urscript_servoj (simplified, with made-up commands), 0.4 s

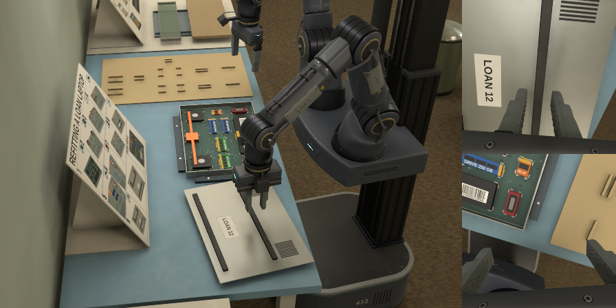R joints -85 -6 -61 119 -26 70 19, 321 -180 945, 6 2 -100, 25 -97 0, 110. L joints 1 26 -23 91 -10 58 -105, 464 381 849, 0 -1 -100, -100 -2 0, 28. Torso joints 402. Base. Camera 866 1501 1907, -23 -76 -60, -96 28 1
right: servoj([-1.4798, -0.1016, -1.0639, 2.0855, -0.4455, 1.2269, 0.3333])
right: rq_move(1)
left: servoj([0.0170, 0.4535, -0.3991, 1.5830, -0.1760, 1.0147, -1.8362])
left: rq_move(191)
set_torso([0.402])
set_base([0.000, 0.000, 0.0000])

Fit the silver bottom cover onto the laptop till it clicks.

right: servoj([-1.4815, -0.1032, -1.0588, 2.0872, -0.4455, 1.2288, 0.3409])
